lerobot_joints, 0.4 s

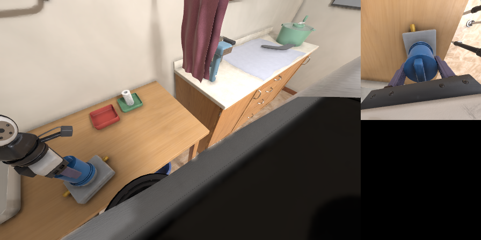R joints -105 110 79 128 68 86 -144, 530 215 146, 0 0 -100, -87 -49 0, 69. Torso joints 614. Base. Camera 234 -39 559, 53 -32 -79, -52 -85 0
{"j1.pos": -104.7, "j2.pos": 109.6, "j3.pos": 79.4, "j4.pos": 128.3, "j5.pos": 68.2, "j6.pos": 85.8, "j7.pos": -144.2, "grip.pos": 63, "t1.pos": 614.4, "forward.pos": 0.0, "left.pos": 0.0, "turn_left.pos": 0.0}

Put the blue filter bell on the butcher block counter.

{"j1.pos": -105.1, "j2.pos": 112.6, "j3.pos": 80.2, "j4.pos": 127.8, "j5.pos": 66.0, "j6.pos": 83.7, "j7.pos": -159.8, "grip.pos": 54, "t1.pos": 614.4, "forward.pos": 0.0, "left.pos": 0.0, "turn_left.pos": 0.0}
